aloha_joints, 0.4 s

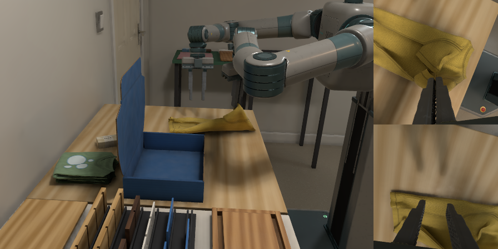R joints 78 31 -81 100 -93 82 -27, 600 -72 97, -3 24 -97, -100 -9 0, 40. L joints 79 38 -80 132 84 -84 35, 451 84 129, 2 -24 -97, -85 -52 11, 3. Torso joints 704. Base. Camera 581 1382 557, 4 -93 -37, -100 -5 3
[1.387, 0.670, -1.405, 2.299, 1.459, -1.467, 0.603, 0.02, 1.369, 0.542, -1.412, 1.753, -1.621, 1.439, -0.472, 0.31, 0.704, 0.000, 0.000, 0.000]

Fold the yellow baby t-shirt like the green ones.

[1.389, 0.545, -1.455, 2.242, 1.417, -1.521, 0.672, 0.02, 1.380, 0.444, -1.408, 1.512, -1.611, 1.440, -0.616, 0.25, 0.704, 0.000, 0.000, 0.000]
